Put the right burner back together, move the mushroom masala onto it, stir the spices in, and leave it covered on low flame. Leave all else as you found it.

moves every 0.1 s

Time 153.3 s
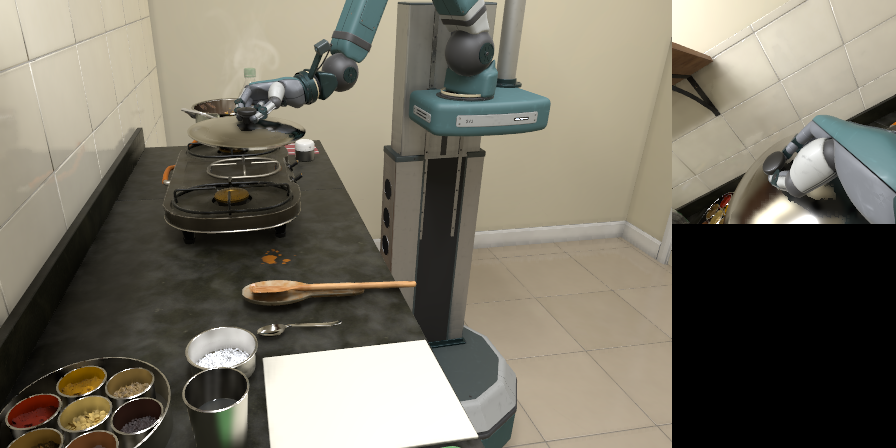C524 R459552495471533410405500531004t514533624i516558625m506545563e541463560

B428502475
R500499501 B425502474
B424502475
B424502476
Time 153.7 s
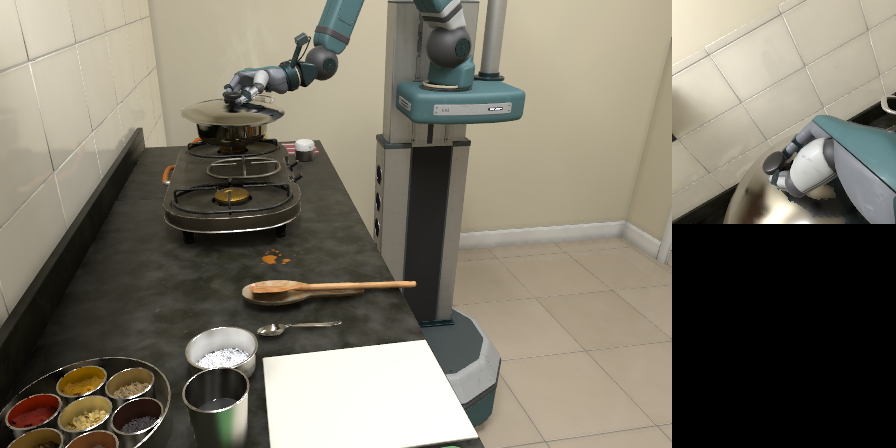C524 R447552534464533413407500538004t514533624i516558625m506545563e533463592

B426502475
B428502476
B430502478
B433501478
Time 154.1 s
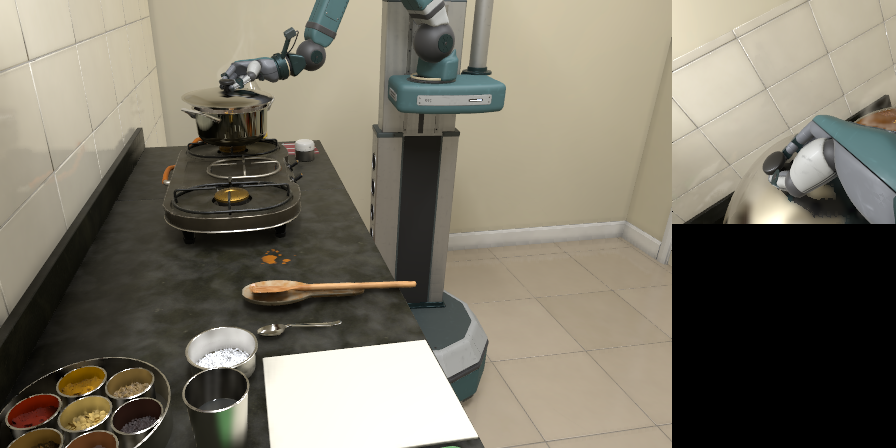C524 R438552573458533415410500544004t514533624i516558625m506545563e527463625

B438501480
B444501481
B450501482
R500500498 B457501486
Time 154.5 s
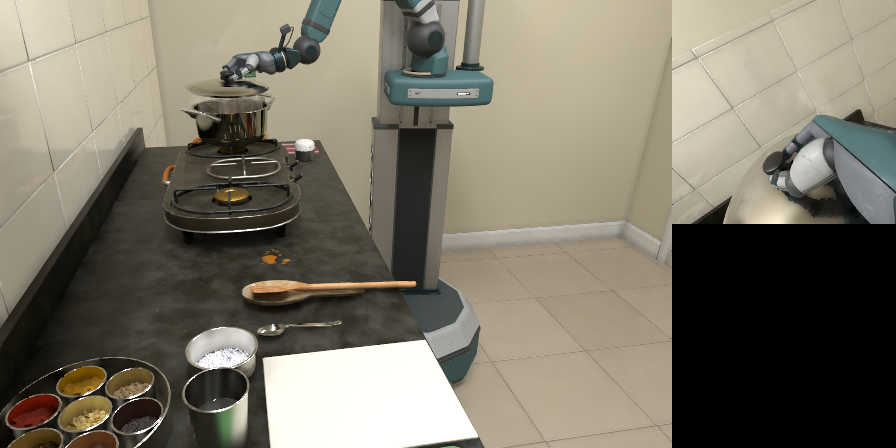C524 R432552604454533418413500549004t514533624i516558625m506545563e525463651

B464501489
B473500492
B481500495
B490500496
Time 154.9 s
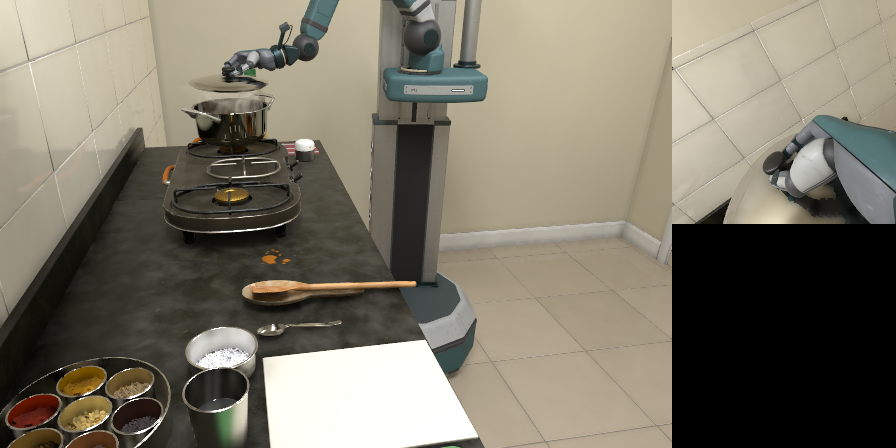C524 R430552619452533419414500551004t514533624i516558625m506545563e524463664

hold
hold
Rt503514496i502487496
hold
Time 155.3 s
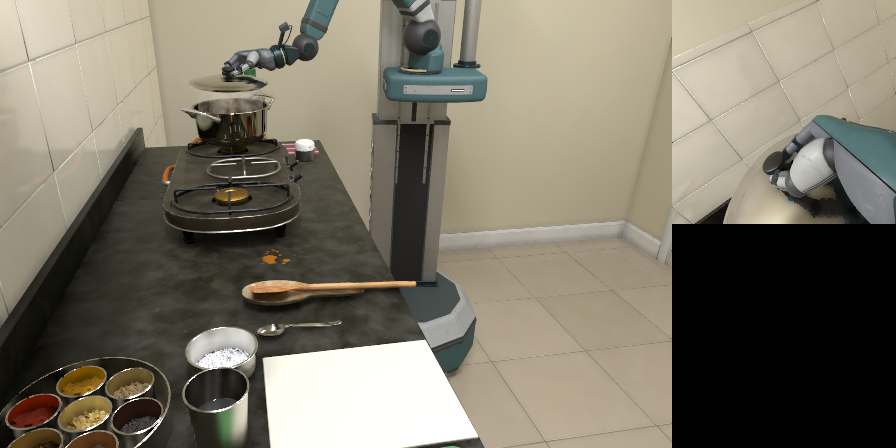C524 R430552620451533419414500551004t514533624i516559625m506545563e524463665

hold
hold
hold
R500511502
